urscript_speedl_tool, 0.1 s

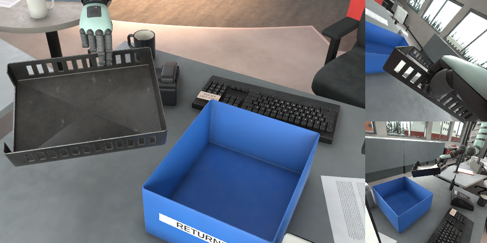R -190 577 913, 1 97 -25, 18 -25 -95, 0, tips 15 40 123, 21 53 125, 5 52 126, -12 43 56, -28 40 51. Base. Camera 866, 0 65 76, 100 0 0

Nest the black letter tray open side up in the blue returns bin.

speedl(in_tool([0.140, 0.136, -0.058, 0.26, -0.05, -0.61]), a=5)
rq_move(255)
set_thumb([0.000, 0.000, 0.000])
set_index([0.000, 0.000, 0.000])
set_middle([0.000, 0.000, 0.000])
set_ring([0.000, 0.000, 0.000])
set_little([0.000, 0.000, 0.000])
set_base([0.000, 0.000, 0.00])
